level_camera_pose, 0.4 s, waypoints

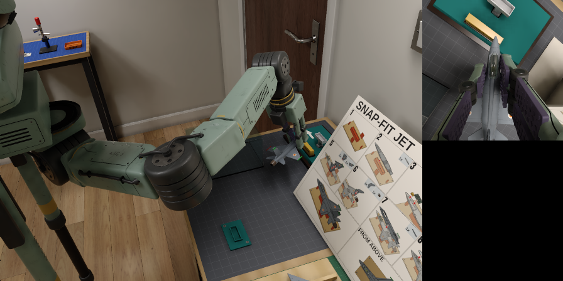R 175 610 800, 30 95 12, 75 -16 -64, 19. Base. Camera 715, -6 60 80, 100 9 0
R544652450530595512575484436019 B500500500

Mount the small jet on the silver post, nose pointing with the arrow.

R556651466509598519599493485013
